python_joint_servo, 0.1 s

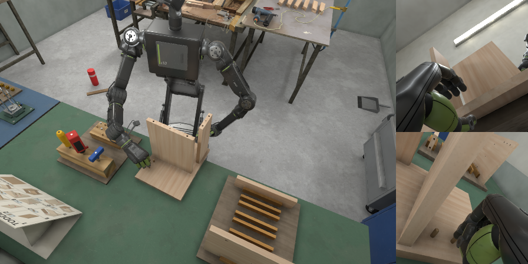R joints 41 12 -32 71 69 -58 -43, 575 2 845, 10 34 -93, 46 82 35, 0, tips 21 44 80, 18 46 124, 6 44 75, -10 40 67, -22 39 60. L joints 23 46 -103 80 -112 -104 150, 339 203 807, 93 -37 -1, 0 2 -100, 42, tips 15 -18 124, 21 -75 125, 4 -75 125, -13 -76 121, -28 -78 110. Torso joints 417. Base. Camera 1086 289 1778, -63 -8 -77, -19 98 6
right.servo_j([0.708, 0.208, -0.559, 1.234, 1.198, -1.010, -0.744])
right.gripper.move(0.000)
right.move_thumb(0.021, 0.044, 0.080)
right.move_index(0.018, 0.046, 0.124)
right.move_middle(0.006, 0.044, 0.075)
right.move_ring(-0.010, 0.040, 0.067)
right.move_little(-0.022, 0.039, 0.060)
left.servo_j([0.407, 0.803, -1.806, 1.403, -1.953, -1.819, 2.623])
left.gripper.move(0.042)
left.move_thumb(0.015, -0.018, 0.124)
left.move_index(0.021, -0.075, 0.125)
left.move_middle(0.004, -0.075, 0.125)
left.move_ring(-0.013, -0.076, 0.121)
left.move_little(-0.028, -0.078, 0.110)
torso.move(0.417)
base.move(0.000, 0.000, 0.000)

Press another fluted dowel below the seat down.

right.servo_j([0.692, 0.199, -0.565, 1.192, 1.198, -0.993, -0.781])
right.move_thumb(0.022, 0.044, 0.080)
right.move_index(0.017, 0.049, 0.125)
right.move_ring(-0.010, 0.040, 0.066)
left.servo_j([0.408, 0.803, -1.805, 1.402, -1.951, -1.816, 2.625])
left.gripper.move(0.041)
left.move_index(0.021, -0.076, 0.126)
left.move_ring(-0.012, -0.077, 0.122)
